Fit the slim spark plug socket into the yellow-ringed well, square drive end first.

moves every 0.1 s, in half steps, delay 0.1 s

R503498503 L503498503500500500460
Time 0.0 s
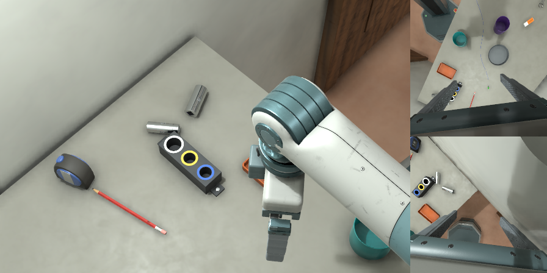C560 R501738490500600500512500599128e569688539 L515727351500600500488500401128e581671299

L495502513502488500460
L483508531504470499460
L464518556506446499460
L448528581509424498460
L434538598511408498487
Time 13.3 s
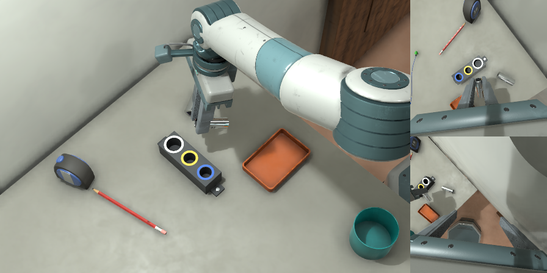C560 R501738490500600500512500599128e569688539 L483777417479597486469507595021e546677364

L482460470480490547500e506476499
L482466471479492549500e499506496
L480470471479492549500e497512503
L483478474481490549500e494522509
L483482474481490549500e491536512
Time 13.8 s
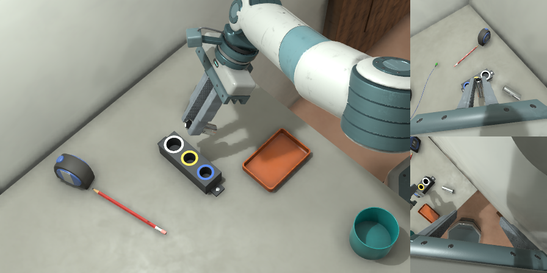C560 R501738490500600500512500599128e569688539 L479770411451583472461508592021e547675363

L489488477481490549500e489542522
L491494478479490549500
L494500482479490551500
L497506483479490551500
L503512488479490549500
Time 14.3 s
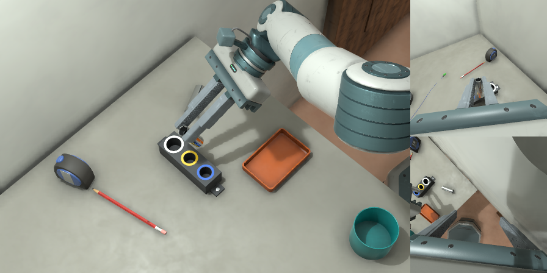C560 R501738490500600500512500599128e569688539 L476769407431559458452506588021e545682369

L506516491479492549500
L509518496483492543500
L511518498486494538500
L508516500490496527500
L506514499
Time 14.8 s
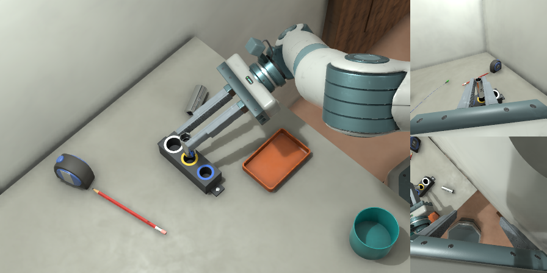C560 R501738490500600500512500599128e569688539 L477772406420531449447501585021e544694380

L505510497496498507500
hold
hold
hold
hold
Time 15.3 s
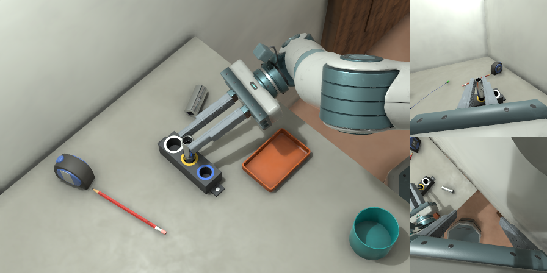C560 R501738490500600500512500599128e569688539 L477774406419526447446500584021e544697382

hold
hold
L500498500
L498498500
hold
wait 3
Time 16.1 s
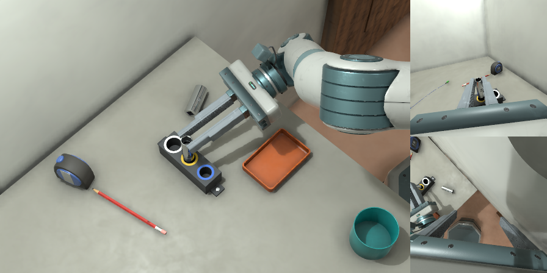C560 R501738490500600500512500599128e569688539 L477774406419526447446500584021e544697382

L502500498
L504504501
L504508501
L504510501
L502508500
L502508498
L502508498
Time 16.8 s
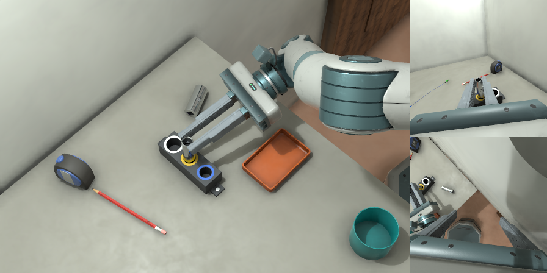C560 R501738490500600500512500599128e569688539 L477776406419526447446500584021e544698382

L502510498e501512506
L502512498e497510512
L500514498
L500514498
L500512498
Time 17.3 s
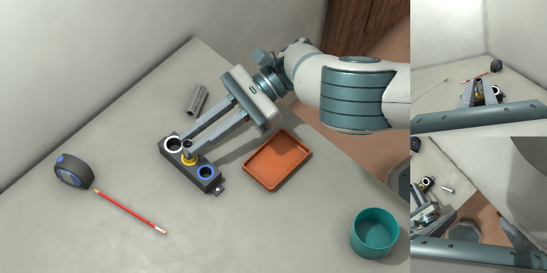C560 R501738490500600500512500599128e569688539 L477779406419526447446500584021e544700384

L502512498
L502514498
L502514500
L502514500
L502514500
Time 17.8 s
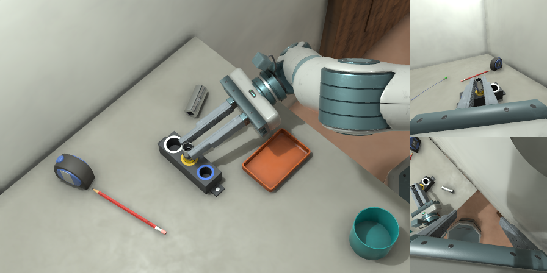C560 R501738490500600500512500599128e569688539 L477782406419526447446500584021e544702384

L502514498
L502510498
L502506498
hold
hold
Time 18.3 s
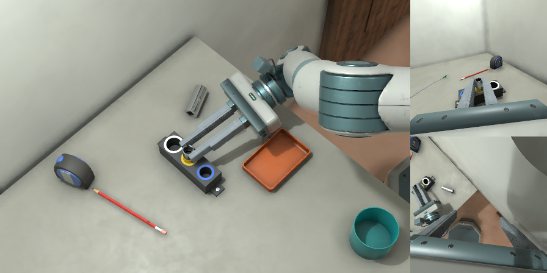C560 R501738490500600500512500599128e569688539 L477784406419525447446500584021e544704385

L502502498502500500529
hold
hold
hold
L502496500
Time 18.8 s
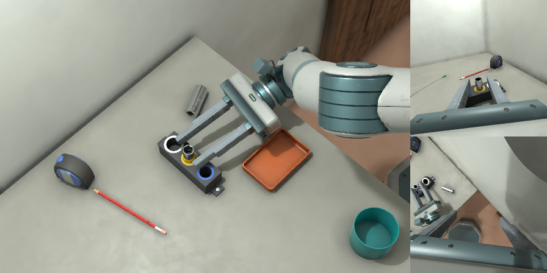C560 R501738490500600500512500599128e569688539 L477785406419526448446499584050e544705384

hold
hold
hold
L502490498
L504480499
L511456504
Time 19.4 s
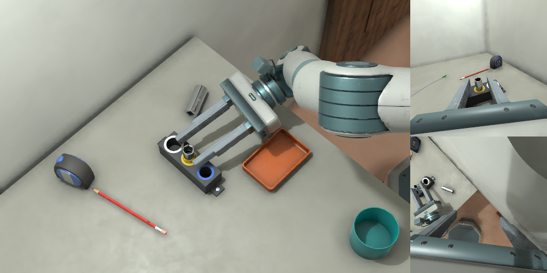C560 R501738490500600500512500599128e569688539 L477784406419526448446499584050e544704384

L524428513
L540404525
L556396533e503428507
L563402538e505432515
L562418536e506444520
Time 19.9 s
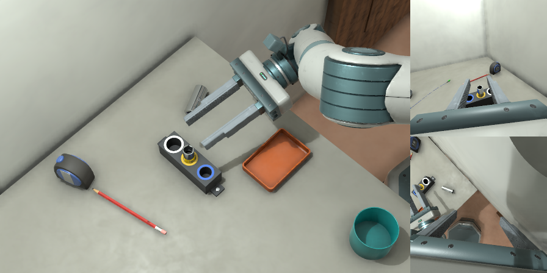C560 R501738490500600500512500599128e569688539 L484768411419526448446499584050e544692384

L549440529
L529464516
hold
hold
hold
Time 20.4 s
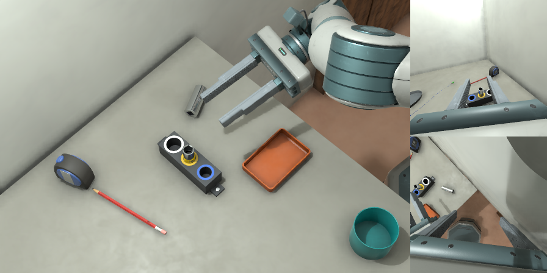C560 R501738490500600500512500599128e569688539 L490760415419526448446499584050e545687386

hold
hold
hold
hold
hold
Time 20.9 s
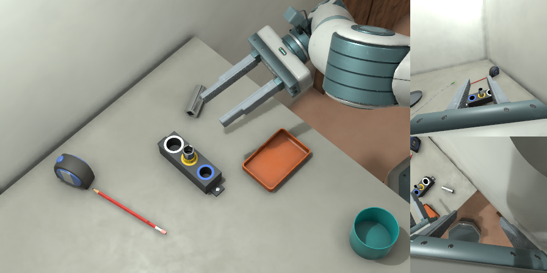C560 R501738490500600500512500599128e569688539 L490760414419526448446499584050e545687386

hold
hold
hold
hold
hold
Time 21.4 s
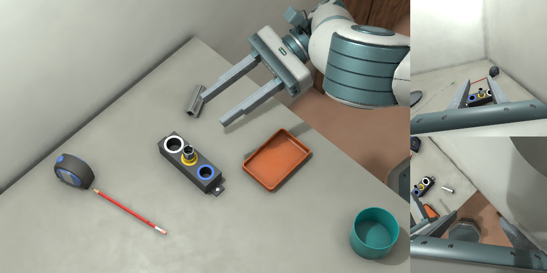C560 R501738490500600500512500599128e569688539 L490760414419526448446499584050e545687386

done
